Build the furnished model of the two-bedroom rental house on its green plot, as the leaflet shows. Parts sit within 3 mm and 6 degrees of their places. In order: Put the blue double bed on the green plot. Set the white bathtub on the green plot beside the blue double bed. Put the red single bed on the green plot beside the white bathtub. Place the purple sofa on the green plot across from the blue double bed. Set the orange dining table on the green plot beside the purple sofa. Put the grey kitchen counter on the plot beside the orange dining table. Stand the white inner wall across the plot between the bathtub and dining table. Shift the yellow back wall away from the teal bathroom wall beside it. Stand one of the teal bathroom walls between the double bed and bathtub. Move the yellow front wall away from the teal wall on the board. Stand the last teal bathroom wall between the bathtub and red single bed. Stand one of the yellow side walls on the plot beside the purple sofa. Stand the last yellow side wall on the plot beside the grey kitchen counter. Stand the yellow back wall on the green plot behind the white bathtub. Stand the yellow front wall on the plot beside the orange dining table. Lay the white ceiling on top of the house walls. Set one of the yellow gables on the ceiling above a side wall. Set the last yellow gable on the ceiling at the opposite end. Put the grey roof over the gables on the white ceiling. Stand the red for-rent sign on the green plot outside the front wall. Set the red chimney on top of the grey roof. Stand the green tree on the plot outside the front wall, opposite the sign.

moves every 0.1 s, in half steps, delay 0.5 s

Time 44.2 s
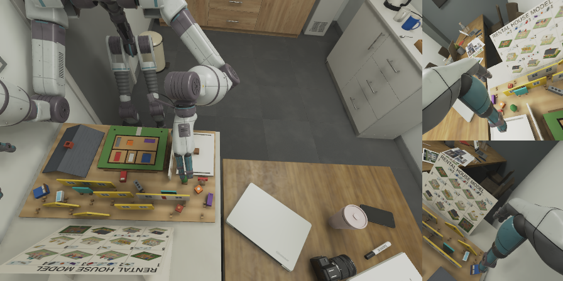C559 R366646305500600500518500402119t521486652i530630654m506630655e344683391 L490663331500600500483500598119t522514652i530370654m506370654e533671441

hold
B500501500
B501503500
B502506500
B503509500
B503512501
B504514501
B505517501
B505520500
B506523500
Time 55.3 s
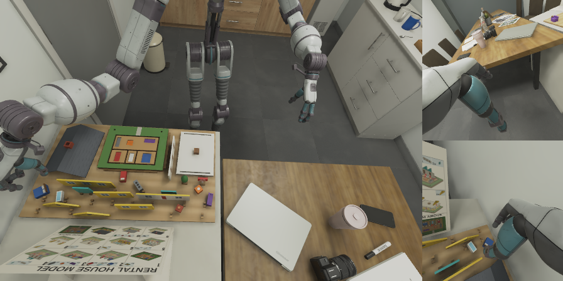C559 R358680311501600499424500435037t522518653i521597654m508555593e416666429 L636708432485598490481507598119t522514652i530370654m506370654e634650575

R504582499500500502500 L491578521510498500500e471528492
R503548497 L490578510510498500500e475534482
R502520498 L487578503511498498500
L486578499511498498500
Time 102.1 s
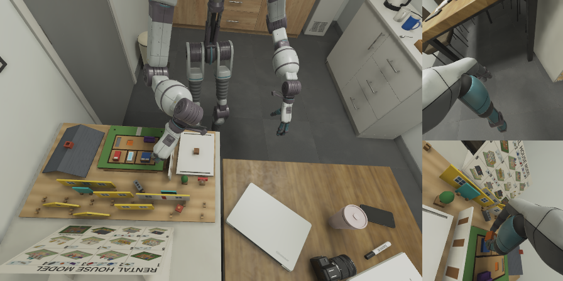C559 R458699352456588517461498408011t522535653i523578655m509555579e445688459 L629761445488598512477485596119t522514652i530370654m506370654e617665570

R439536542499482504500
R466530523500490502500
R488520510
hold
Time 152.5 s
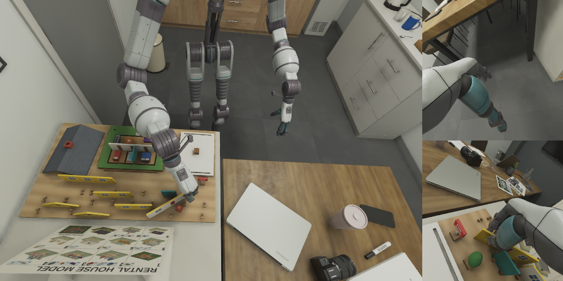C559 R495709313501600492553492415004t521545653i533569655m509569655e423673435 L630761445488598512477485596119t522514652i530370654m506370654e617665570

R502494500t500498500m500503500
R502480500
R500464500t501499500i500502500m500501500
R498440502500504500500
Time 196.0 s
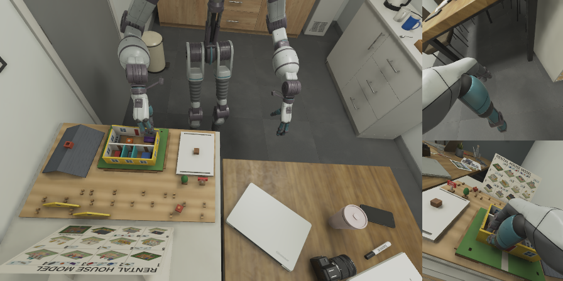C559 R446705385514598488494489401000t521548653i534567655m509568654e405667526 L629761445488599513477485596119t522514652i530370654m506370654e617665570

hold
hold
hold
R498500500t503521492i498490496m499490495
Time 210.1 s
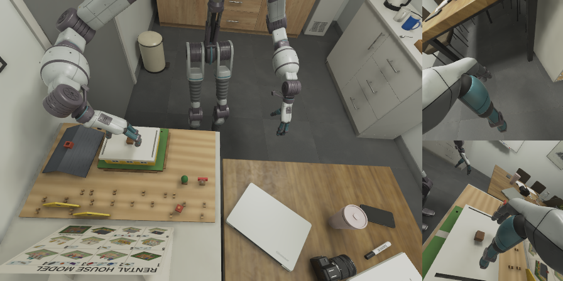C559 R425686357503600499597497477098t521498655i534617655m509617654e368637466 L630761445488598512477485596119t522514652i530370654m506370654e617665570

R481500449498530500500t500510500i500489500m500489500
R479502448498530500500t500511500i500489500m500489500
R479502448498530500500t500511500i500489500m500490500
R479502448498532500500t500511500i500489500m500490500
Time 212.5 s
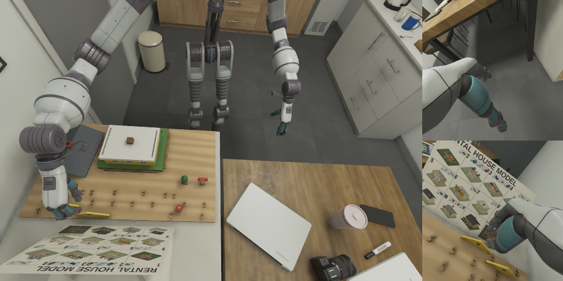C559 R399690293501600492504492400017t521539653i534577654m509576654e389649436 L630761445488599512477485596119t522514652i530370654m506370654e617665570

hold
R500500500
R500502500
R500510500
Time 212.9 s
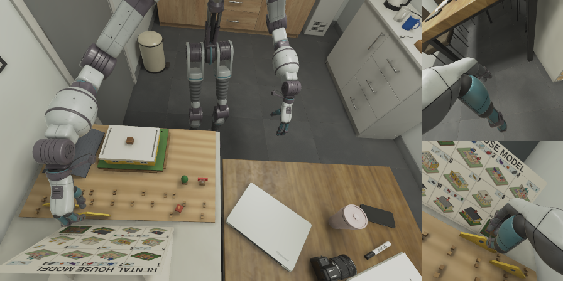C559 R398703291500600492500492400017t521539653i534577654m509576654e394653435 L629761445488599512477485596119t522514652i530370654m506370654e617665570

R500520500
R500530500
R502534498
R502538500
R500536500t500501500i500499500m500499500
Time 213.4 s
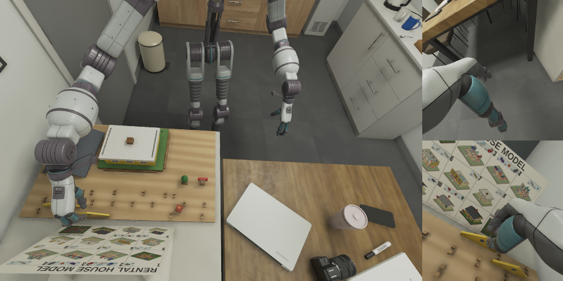C559 R398704291500600491500491400017t521539653i534577654m509576654e394653435 L630761445488598512477485596119t522514652i530370654m506370654e617665570

R498526500t500504500i500496500m500495500
R500516500t500504500i500495500
Rt500504500i500495500m500495500
R500502500t500504500i500495500m500495500
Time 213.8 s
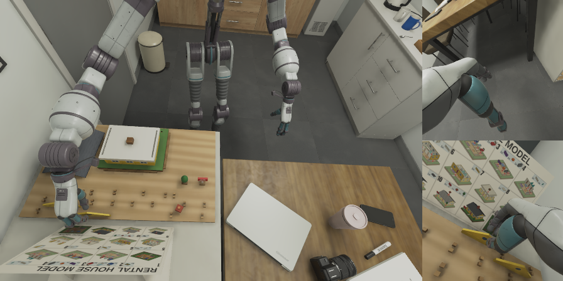C559 R398711291500600492500492400017t521539653i534577654m509576654e396655435 L630761445488598512477485596119t522514652i530370654m506370654e617665570

Rt500504500i500495500m500495500
Rt500504500i500495500m500495500
Rt500504499i500498499m500498499
Rt501515495i498494497m499494496
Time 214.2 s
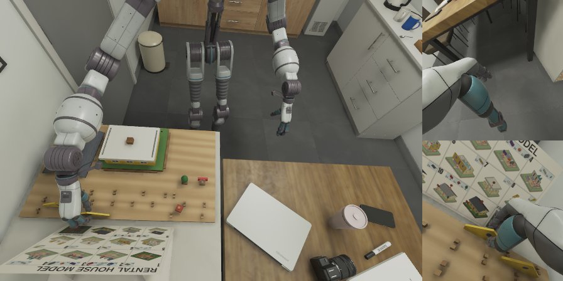C559 R398715291500600492500492400010t522542653i534573655m509572654e398656434 L630761445488599512477485596119t522514652i530370654m506370654e617665570

R500498500t503525490i497490495m499489494
R505482505498498500500t503527489i497488495m499487494
R511462513500492500500i498487495m498487494
R529444537500478502500
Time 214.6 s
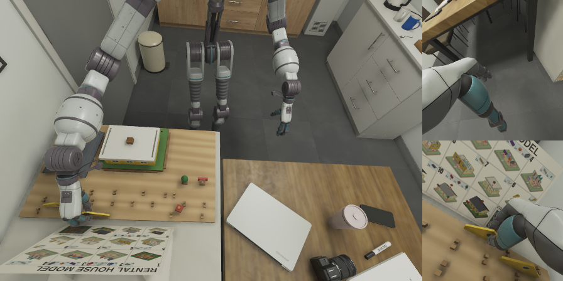C559 R398715291500600491500491400003t522545654i534568655m509568655e398656434 L630761445488599512477485596119t522514652i530370654m506370654e617665570

R548432562500462502500m498487493
R563434584502450500500
R572436592502444500500
R577440595502440500500
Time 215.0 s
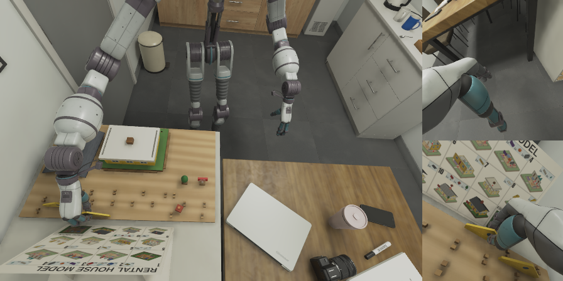C559 R399713292500600491501491400000t522547653i533568654m510567654e396656436 L630761445488598512477485596119t522514652i530370654m506370654e617665570

R579442597502438500500
R579450597502438500500e460464534
R579462597502438500500e471474528
R580480600502438498500
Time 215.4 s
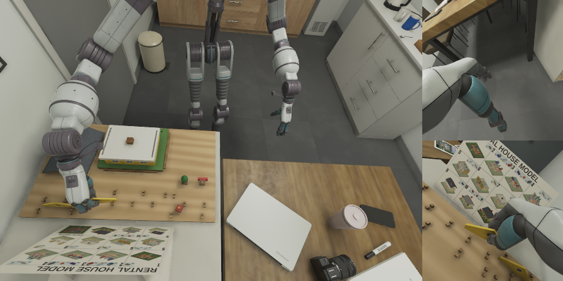C559 R410699305500600490530491405000t522547653i534568654m508567654e383649447 L629761445488599512477485596119t522514652i530370654m506370654e617665570

R578490599502438498500
R580498600502436500500
R580498600500436500500
R577504597500440500500
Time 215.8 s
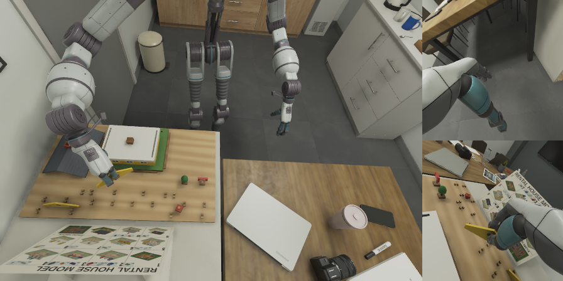C559 R424689323501599490564491423000t522547653i534568654m509567654e375642454 L630761445488599512477485596119t522514652i530370654m506370654e617665570

R569510587502446498500
R550518560502460498500
R529522535502476498500
R513516515
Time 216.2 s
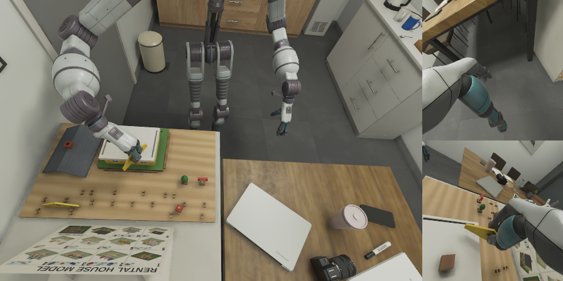C559 R441686344504599490591493459000t522547653i534568654m509567654e371639459 L630761445488599512477485596119t522514652i530370654m506370654e617665570

hold
hold
R492502498500496498500
R486506497
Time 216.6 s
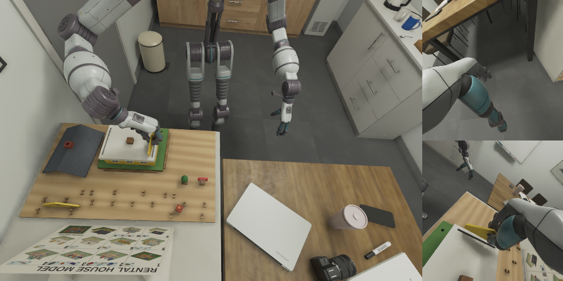C559 R456688361506599491600493495000t522547653i534568654m509567654e371639459 L630761445488599512477485596119t522514652i530370654m506370654e617665570

R487506495
R491504496500498500500
R496504499
R500506500
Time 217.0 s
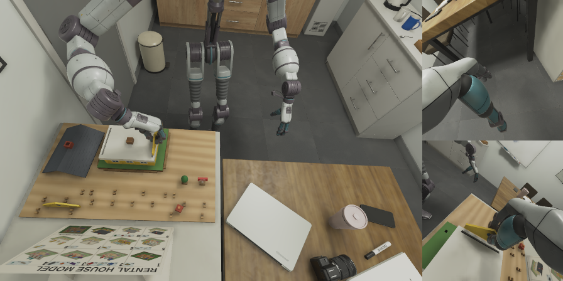C559 R457690363507599492600493499000t522547653i534568654m509567654e371640459 L629761445488599512477485596119t522514652i530370654m506370654e617665570

R502508500
R502510500
R501510504
R500508508
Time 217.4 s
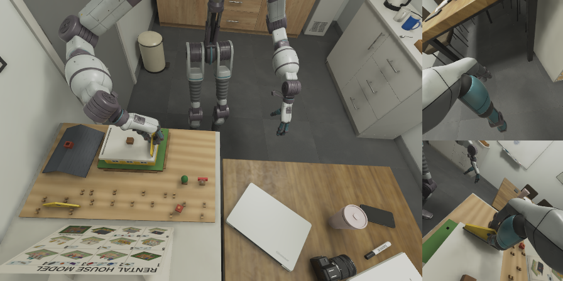C559 R455691362508599492600492502000t522547653i534568654m509567654e371640459 L629761445488599512477485596119t522514652i530370654m506370654e617665570

R499506504504500501500
R500508498506500499500
R499510494508500500500
R499510494508500500500
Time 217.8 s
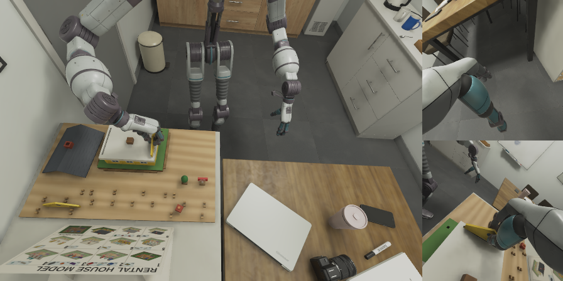C559 R455692363508599492600492502000t522547653i534568654m509567654e372640459 L630761445488599512477485596119t522514652i530370654m506370654e617665570

hold
R500502498502500500500
hold
hold
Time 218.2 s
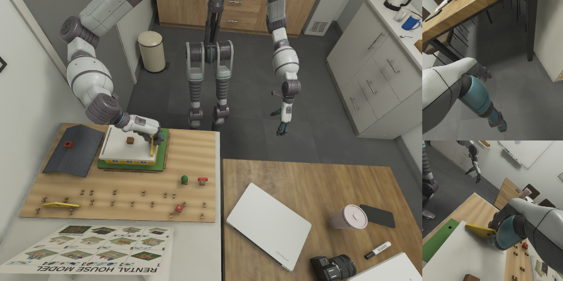C559 R455694363508600495600492502000t522547653i534568654m509567654e373641458 L630761445488599512477485596119t522514652i530370654m506370654e617665570

Rt502520492i497490496m499490495
R500500498t501507498i499497499m500497499
Rt500499500i501500500m500501500
R498500498i501501500
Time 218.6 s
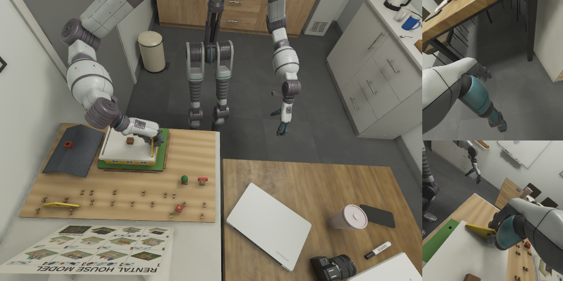C559 R455695363508600499600492501000t522547653i534568654m509567654e373642457 L630761445488599512477485596119t522514652i530370654m506370654e617665570

Rm500501500
Rt500500499i500501500
R500498500t500498500i500503500m500503500
R500494500t500495500i500506500m500507500
R502480502t500495501i499505500
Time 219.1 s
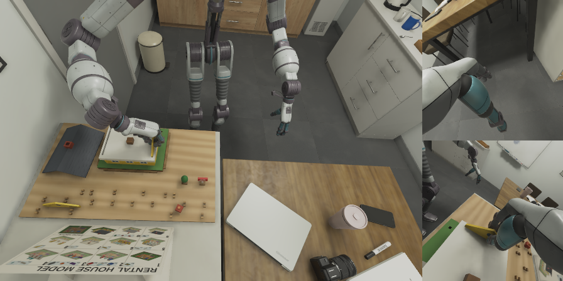C559 R455695362508600499600492502003t522545653i534569655m509569655e374642457 L630761445488598512477485596119t522514652i530370654m506370654e617665570

R502462502t500498500m500503500
R500430502
R494406499500502500500t500499500i500501500m500501500
R481412485500510500500
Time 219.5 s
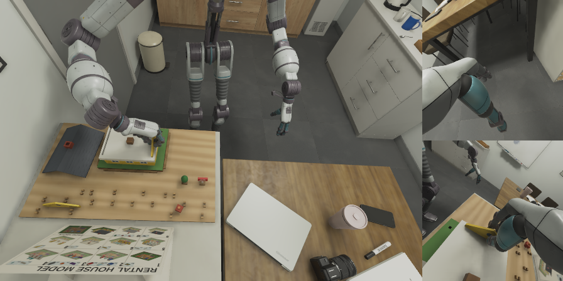C559 R455694362508600499600492501009t522543653i534572655m509572655e373641457 L630761445488599512477485596119t522514652i530370654m506370654e617665570

R461442473502520500500i500501500
R434482455502534498500
R413512438500544498500
R405530432500550500500
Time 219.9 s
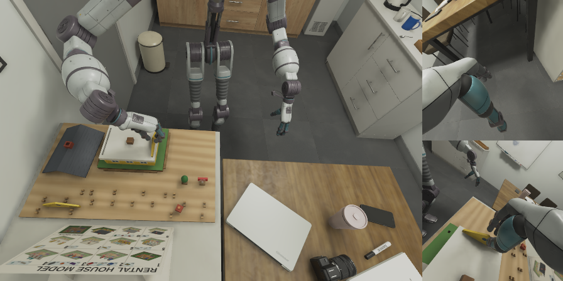C559 R455680362508600498600492501015t522541653i534576655m509576655e370636455 L630761445488599512477485596119t522514652i530370654m506370654e617665570

R403534429500552500500
R401534429498552500500
R401536431498552502500
R401534431498552502500
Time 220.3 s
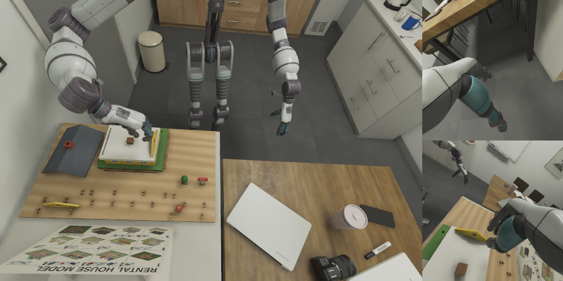C559 R445674355508600498598492483016t522540653i534577655m509577655e367631456 L630761445488598512477485596119t522514652i530370654m506370654e617665570

R401534429498552502500
R401534429498550502500
R401536429497550503500
R401536429497552503500
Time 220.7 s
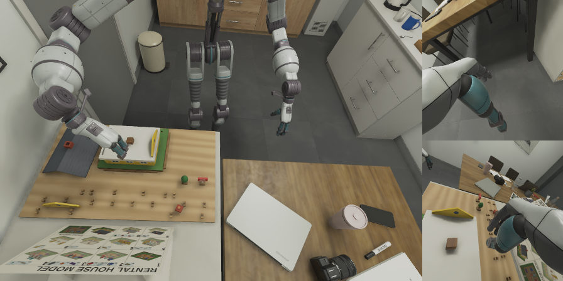C559 R424680340508600496585491448017t522539653i534577655m509577655e366632460 L630761445488598512477485596119t522514652i530370654m506370654e617665570

R403534429498552502500
R403534429498552502500
R403536429499552504500
R409538432499548504500
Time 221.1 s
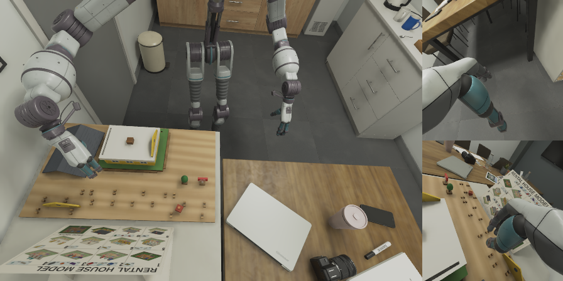C559 R400688324506600493557491418017t522539653i534577655m509577655e368635458 L630761445488599512477485596119t522514652i530370654m506370654e617665570

R419540441497542503500
R446540459497530503500
R470532477497518503500
R488518491499508504500
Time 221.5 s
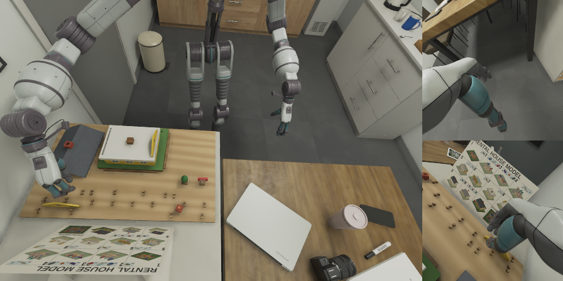C559 R379695309503600492523492403017t522539653i534577655m509577655e373638450 L630761445488599512477485596119t522514652i530370654m506370654e617665570

hold
hold
hold
R500512500
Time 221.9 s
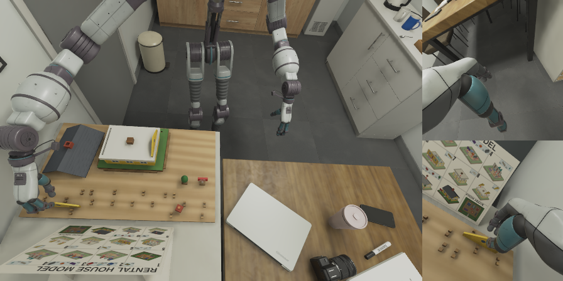C559 R367702300502600491501491400017t522539653i534577655m509577655e378641443 L629761445488598513477485596119t522514652i530370654m506370654e617665570

R500522498
R502532498
R502534500
R500540502
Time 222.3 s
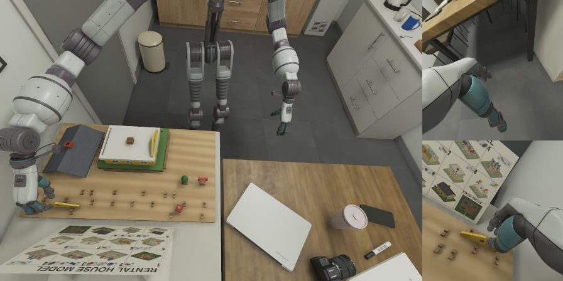C559 R366703299500600491499491400017t522539653i534577655m509577655e379642442 L630761445488599512477485596119t522514652i530370654m506370654e617665570

R500538500t500502500i500498500m500498500
R500526500t500505500i500495500m500495500
R500516500t500505500i500495500m500495500
Rt500505500i500495500m500494500
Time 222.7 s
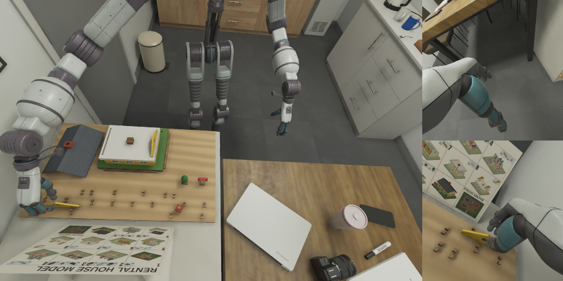C559 R366708299500600491499491400017t522539653i534577655m509577655e381643441 L630761445488598512477485596119t522514652i530370654m506370654e617665570

Rt500504500i500495500m500494500
Rt500504500i500494500m500494500
Rt500501499i500498499m500499499
R500502500t501511496i499496498m500496497
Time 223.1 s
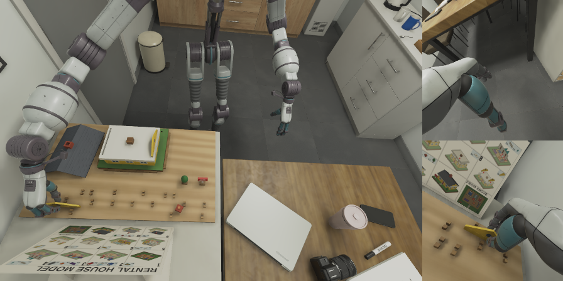C559 R366715299500600491499491400008t522543653i534572655m509573655e384646440 L630761445488599512477485596119t522514652i530370654m506370654e617665570

Rt502522492i498492496m499491495
R500496500t503528489i497487495m499487494
R500480500m499487493
R502458502
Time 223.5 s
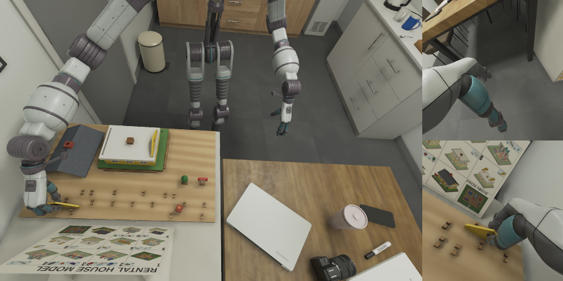C559 R366715299500600491499491400003t522545654i534568655m509568656e384646440 L630761445488599512477485596119t522514652i530370654m506370654e617665570

R508434512500492502500
R515420526500482502500
R528428549500466500500
R540444568502452500500
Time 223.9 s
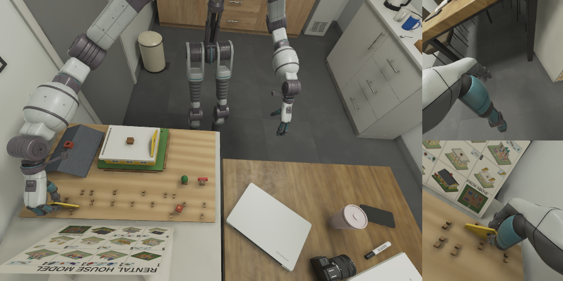C559 R366715299500600491499491400000t522547653i534568654m509568654e384646440 L630761445488598512477485596119t522514652i530370654m506370654e617665570

R546456580502444500500e461470555
R547458582502440500500
R549462583502440500500
R549464583502440500500
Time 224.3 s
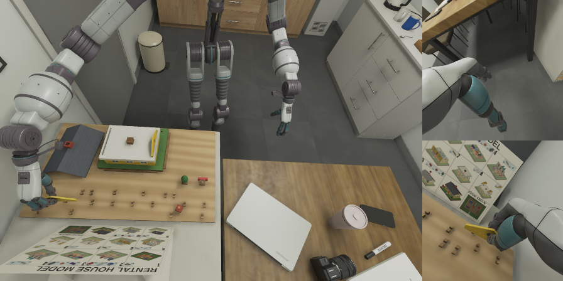C559 R368701303499600490508490401000t522547653i534568654m510568654e378641444 L630761445488599512477485596119t522514652i530370654m506370654e617665570

R551474585502440498500
R549482585502440498500
R549492583502440500500
R549496583500440500500
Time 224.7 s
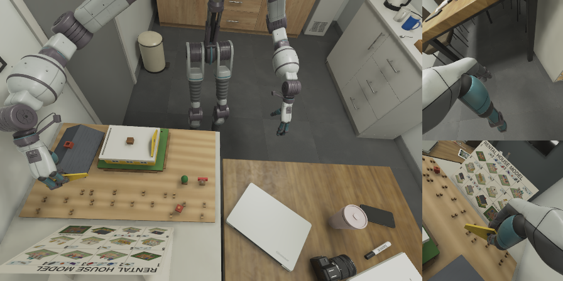C559 R378691320500600490547492412000t522547653i534568654m510568654e369634456 L630761445488599512477485596119t522514652i530370654m506370654e617665570

R549498583500440500500
R549500583502440500500
R546504578502444500500
R542512571502450498500
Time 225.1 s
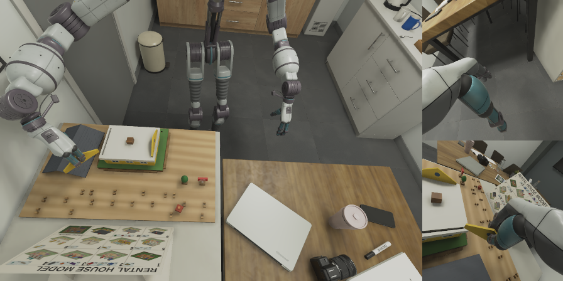C559 R390686339502600491583493444000t522547653i534568654m510568654e364630467 L630761445488599512477485596119t522514652i530370654m506370654e617665570

R528518549502464498500
R517520526502478498500
R508514510
hold
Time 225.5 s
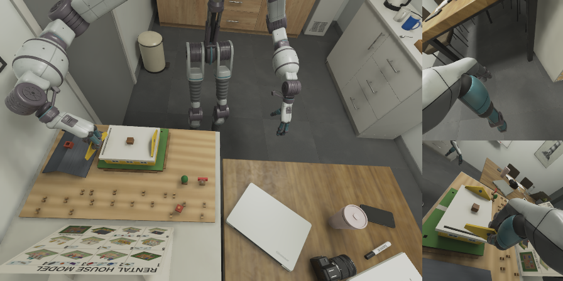C559 R400686357504600491598495483000t522547653i534568654m510568654e363629471 L630761445488599512477485596119t522514652i530370654m506370654e617665570

hold
hold
R490502498500500498500
R482504496499500496500
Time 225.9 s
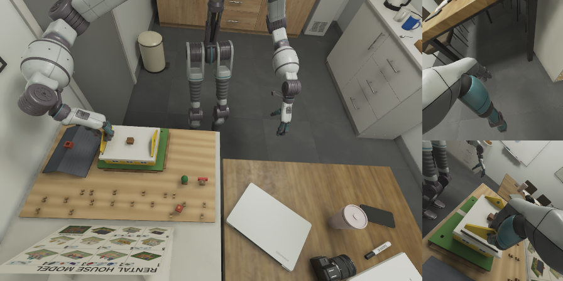C559 R405689364506600492600494501000t522547653i534568654m510568654e363629472 L630761445488599512477485596119t522514652i530370654m506370654e617665570

R484506497501500496500
R490506498500500498500
R497504497
R500506500
R502508500
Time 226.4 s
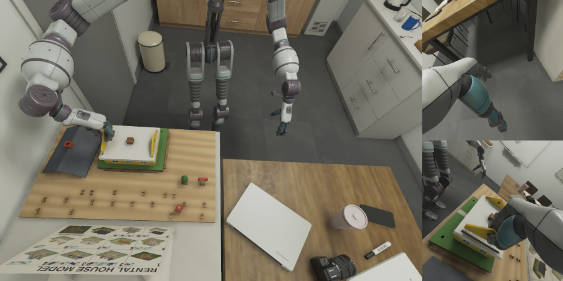C559 R404690364506600493600494502000t522547653i534568654m510568654e363630472 L630761445488599512477485596119t522514652i530370654m506370654e617665570

R502510500
R501508504
R500506508
R499506504504500501500
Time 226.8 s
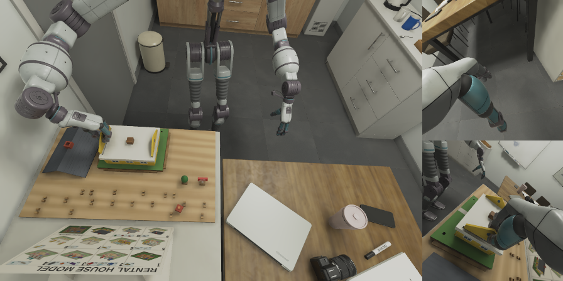C559 R402691363508599493600492502000t522547653i534568654m510568654e364630471 L629761445488599512477485596119t522514652i530370654m506370654e617665570

R498508498508500500500
R499510494508500500500
R499510494508500500500
hold
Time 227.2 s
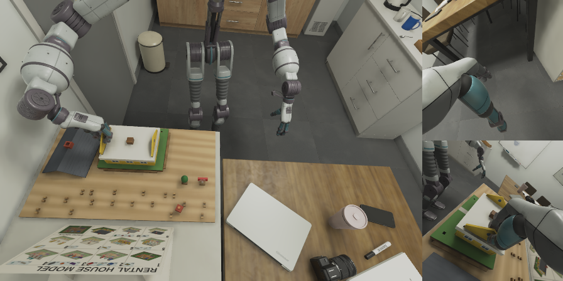C559 R402693364508599493600492502000t522547653i534568654m510568654e364631472 L630761445488598512477485596119t522514652i530370654m506370654e617665570

R498500498502500500500
hold
hold
R500502500
